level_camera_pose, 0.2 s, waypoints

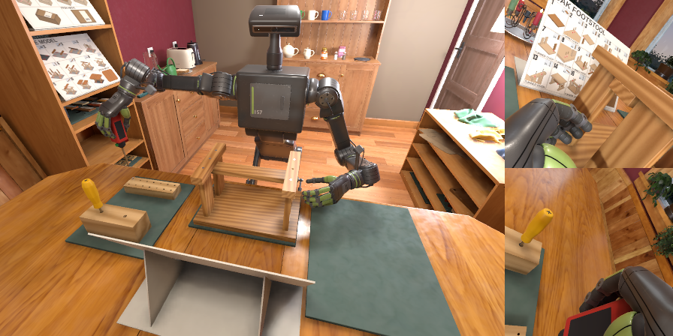R -472 370 781, -16 99 4, -62 -7 -78, 36, tips 4 20 123, 22 68 125, 5 72 126, -12 76 122, -27 67 109. L 188 518 654, -92 28 27, 31 11 94, 75, tips 15 -2 124, 21 -92 125, 4 -91 125, -13 -92 122, -28 -94 108. Base. Camera 1397, 0 56 83, 100 0 0
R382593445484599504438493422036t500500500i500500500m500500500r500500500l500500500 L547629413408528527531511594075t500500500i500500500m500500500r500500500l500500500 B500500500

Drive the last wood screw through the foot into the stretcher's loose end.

R382592445484599504438493422020t505531491i499487496m500492498r500496500l499500500 Lt500500499m500500501
